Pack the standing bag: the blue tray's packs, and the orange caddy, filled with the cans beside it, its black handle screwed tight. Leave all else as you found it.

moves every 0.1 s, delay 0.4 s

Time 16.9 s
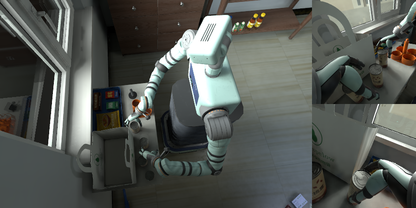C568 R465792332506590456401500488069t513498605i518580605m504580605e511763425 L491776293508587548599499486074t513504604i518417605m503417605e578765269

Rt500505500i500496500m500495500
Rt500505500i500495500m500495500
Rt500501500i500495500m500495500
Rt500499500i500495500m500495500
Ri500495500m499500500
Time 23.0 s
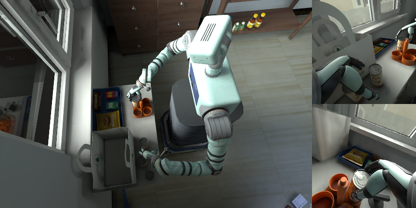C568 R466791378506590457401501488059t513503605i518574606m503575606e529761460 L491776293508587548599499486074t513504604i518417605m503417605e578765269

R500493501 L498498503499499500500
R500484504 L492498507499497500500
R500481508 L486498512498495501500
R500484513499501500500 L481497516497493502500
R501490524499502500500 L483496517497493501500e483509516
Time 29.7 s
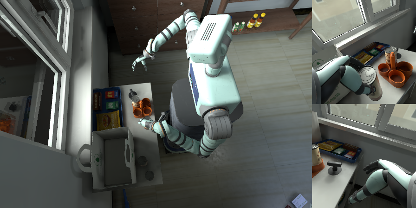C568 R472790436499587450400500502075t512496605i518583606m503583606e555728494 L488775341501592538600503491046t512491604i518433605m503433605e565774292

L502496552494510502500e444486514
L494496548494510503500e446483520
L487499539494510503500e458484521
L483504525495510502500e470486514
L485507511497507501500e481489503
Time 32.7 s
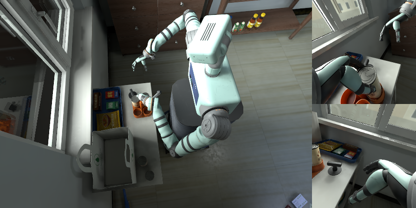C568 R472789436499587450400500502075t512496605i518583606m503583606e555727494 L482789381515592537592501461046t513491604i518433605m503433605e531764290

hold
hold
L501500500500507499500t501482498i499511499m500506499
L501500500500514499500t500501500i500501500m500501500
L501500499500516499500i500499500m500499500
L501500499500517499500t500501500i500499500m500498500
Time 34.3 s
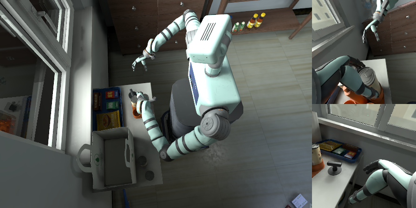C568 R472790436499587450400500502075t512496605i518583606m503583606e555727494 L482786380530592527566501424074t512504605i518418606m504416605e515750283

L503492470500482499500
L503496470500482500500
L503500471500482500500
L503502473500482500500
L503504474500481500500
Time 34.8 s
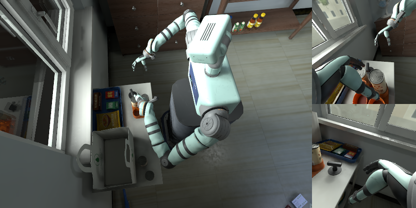C568 R472789436499587450400500502075t512496605i518583606m503583606e555727494 L481775369522591535583501444075t512504605i518418606m503417605e521750272

L504505474500481500500
L503506475500482500500
L503507476500482500500
L503507476500482500500
L503507476500482500500
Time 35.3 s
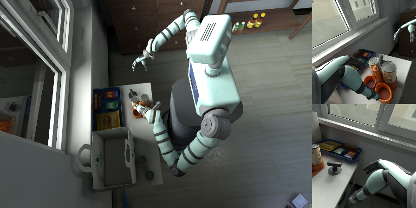C568 R472789436499587450400500502075t512496605i518583606m503583606e555727494 L481776354509591541597501477075t512504605i518418606m503417605e535755265

L503506475500481500500
L502505475500481500500
L502504474500482501500
L502504472500482500500
L503503470500481500500
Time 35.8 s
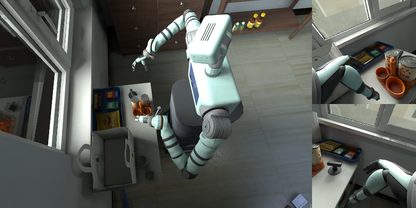C568 R472789436499587450400500502075t512496605i518583606m503583606e555727494 L482779340494591542599501512075t512504605i518418606m503417605e549760264

L503502468500481500500
L502500465500482500500e519502500
L502498463499482500500e517500499
L502496460499481500500e517500499
L503494457500481500500e517499499
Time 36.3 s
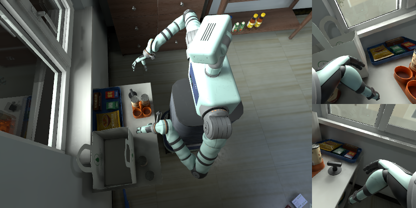C568 R472789436499587450400500502075t512496605i518583606m503583606e555727494 L482781325480590538589501546075t512504605i518418606m503417605e562763265

L503493454500481500500e516499498
L503491452500481500500e513498498
L502490452500482500500e510498498
L502490455500483500500e507499500
L502491464499486499500e503501502
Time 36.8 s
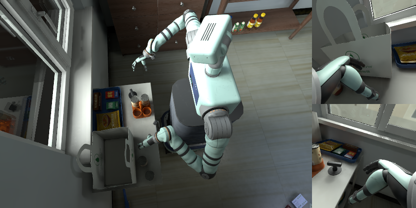C568 R472790436499587450400500502075t512496605i518583606m503583606e555727494 L483780302468590529568500574075t512504605i518418606m503417605e571762263

L502494474499489499500e501502503
L500501486
L499508496
L500506500
L501501500
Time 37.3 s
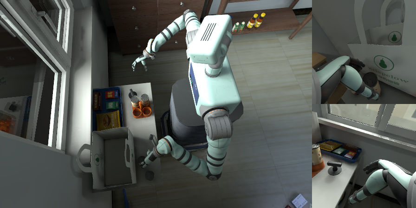C568 R472789436499587450400500502075t512496605i518583606m503583606e555727494 L484775279461590519543500590075t512504605i518418606m503417605e575762263

hold
hold
L498509502500499501500
L495520503
L495524503e500500499
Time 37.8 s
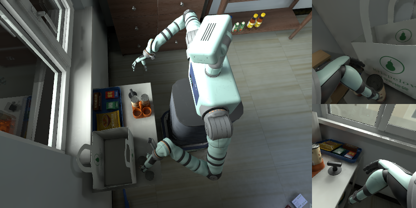C568 R472789436499587450400500502075t512496605i518583606m503583606e555727494 L483777277461590517540500592075t512504605i518418606m503417605e575761263

L495525502e499499498
L496519501e499500499
L498512501
L500506500
hold
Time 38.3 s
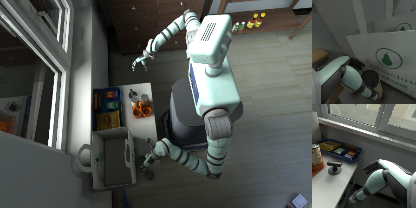C568 R472790436499587450400500502075t512496605i518583606m503583606e555727494 L481788278460590517539500592075t512504605i518418606m503417605e575762263

hold
L501498500
Lt500498500i500502500m500502500
Lt500496500i500504500m500505500
Lt500496500
Lt500496500i500504500m500505500
Lt500496500i500504500m500505500
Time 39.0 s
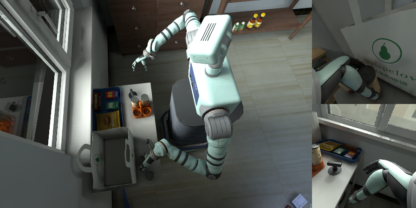C568 R472789436499587450400500502075t512496605i518583606m503583606e555727494 L480792279460590517539500592074t513504605i518418606m503417605e575762263

Lt500496500m500505500
Lt500496500i500504500m500505500
Lt500497500i500504500m500505500
Lt500496500m500505500
Li500504500m500505500
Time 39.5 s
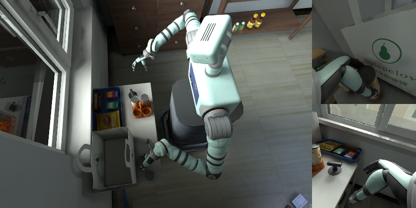C568 R472789436499587450400500502075t512496605i518583606m503583606e555727494 L480792279460590517539500592060t513498605i518424606m503425605e575762263

Lt500496500i500504500m500501500
Lt500497500i500504500
Lt500501500i500504500m500499500
Lt500495500m500503500
Lt501482498i500511499m500508499
Lt502470494i499518497m500511498
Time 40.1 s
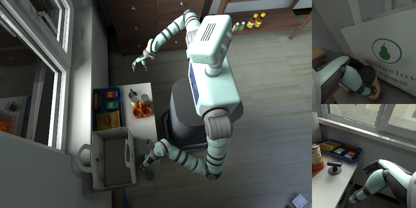C568 R472789436499587450400500502075t512496605i518583606m503583606e555727494 L480792279460590517539500592051t513493605i518431606m504430606e575762263

L501497500t502469493i499520496m500511497
L501488500t502468492i499522495m500514497
L501478500
L501473499e495500500
L502473501m501514497e494501501
L502483507e495504506
L502494516e496507511
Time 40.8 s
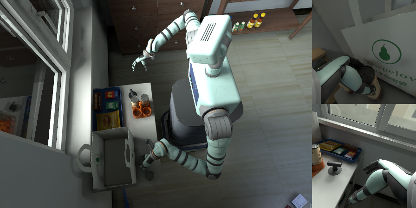C568 R472789436499587450400500502075t512496605i518583606m503583606e555727494 L480789279460590517539500592046t512490605i518433605m503432605e574762264

L502503529500502501500e496509515
L502506541500505502500e496511518
L501505548500508503500e494509515
L500502550499512504500e491505510
L499498550499514505500e489504508
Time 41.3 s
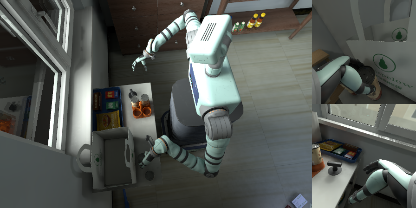C568 R472789436499587450400500502075t512496605i518583606m503583606e555727494 L480781284460590517539500592046t512490605i518433605m503432605e572765268

L498495550499515506500e486504508
L499492550499515506500e484503508
L501489549500516505500e483502508
L504487549500517505500e483502509
L507486548499517506500e483501509
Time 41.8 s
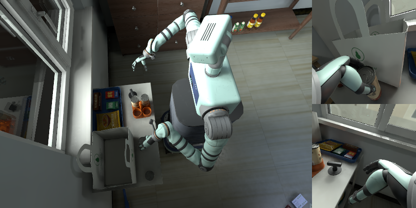C568 R472790436499587450400500502075t512496605i518583606m503583606e555727494 L480783311457587523556506582046t512491605i518433605m503432605e566769275

L510486547499516506500e484501509
L514487546499516506500e485500509
L518489543499516506500e488500508
L520493539499515505500e490500507
L518499531500512503500
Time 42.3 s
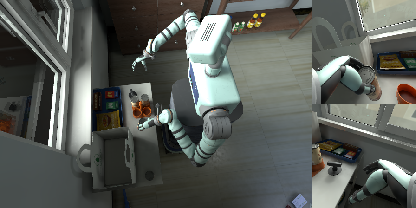C568 R472789436499587450400500502075t512496605i518583606m503583606e555727494 L481777339456583534577515562046t512491605i518433605m503432605e557770281

L513504522500508502500
L506507511500504501500
L500508503
L498505500
hold
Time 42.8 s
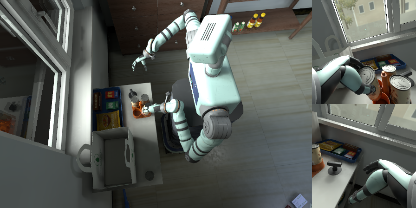C568 R472789436499587450400500502075t512496605i518583606m503583606e555727494 L490775361459581542588524541046t512491605i518433605m503432605e553771286

hold
hold
L501502498
L501507499499500499500
L502507499e498499498
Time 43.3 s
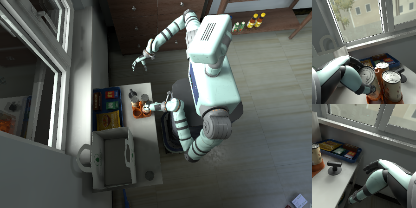C568 R472789436499587450400500502075t512496605i518583606m503583606e555727494 L490778363459580543589524539046t512491605i518433605m503432605e552770285

L503504499
L504501499500501499500
L504499499500500497500
L500499499499500495500
L495499500499500492500
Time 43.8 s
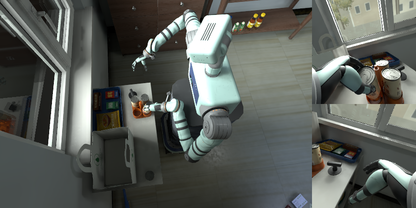C568 R472789436499587450400500502075t512496605i518583606m503583606e555727494 L490781363460581542589524539046t512491605i518433605m503432605e552770284

L489499501498500488500
L485501502498500485500
L488505501499500487500e489501516
L492509500499500492500
L496511499499500497500
